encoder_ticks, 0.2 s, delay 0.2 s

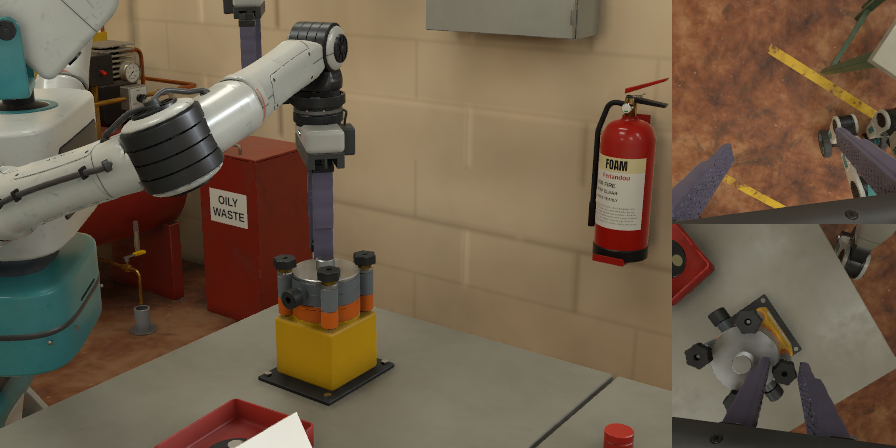R joints 110 22 -88 84 -72 101 -124, 472 -81 163, 0 0 -100, -14 99 0, 36. L joints 3 136 10 86 136 -102 5, 351 445 296, 0 0 -100, 0 -100 0, 128. Torso joints 228. Camera 484 -1299 572, 1 95 -30, 100 -1 -2
3305,2295,1048,2999,1230,3201,639,36,2076,3594,2160,3031,3598,888,2101,128,228

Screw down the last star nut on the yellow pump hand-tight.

3286,2292,1075,2997,1212,3219,386,0,2076,3594,2160,3030,3598,888,2100,128,228
